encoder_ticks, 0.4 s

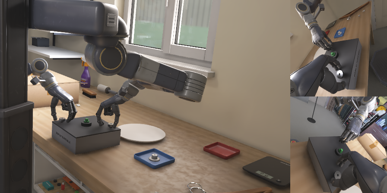R joints 47 73 -100 94 101 -56 -53, 422 -80 92, 0 1 -100, -3 100 1, 44, tips 17 16 125, 24 75 125, 7 76 126, -9 40 66, -21 39 60. L joints 68 47 -91 111 71 -74 -37, 375 113 93, 0 0 -100, -25 97 0, 42, tips 15 -18 124, 24 -75 125, 6 -76 125, -10 -40 66, -21 -40 59. Torso joints 551. Base. Camera -739 -602 523, 93 29 -23, 32 -94 9
2583,2876,913,3120,3197,1410,1447,44,17,16,125,24,75,125,7,76,126,-9,40,66,-21,39,60,2817,2584,1011,3316,2854,1210,1626,42,15,-18,124,24,-75,125,6,-76,125,-10,-40,66,-21,-40,59,551,0,0,2048

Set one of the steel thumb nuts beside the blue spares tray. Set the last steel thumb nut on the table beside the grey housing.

2605,2872,917,3115,3206,1394,1419,42,15,18,124,23,75,125,7,75,126,-9,40,66,-21,39,59,2817,2584,1011,3316,2853,1211,1625,43,15,-18,124,24,-75,125,6,-76,126,-10,-40,66,-21,-40,59,551,0,0,2048
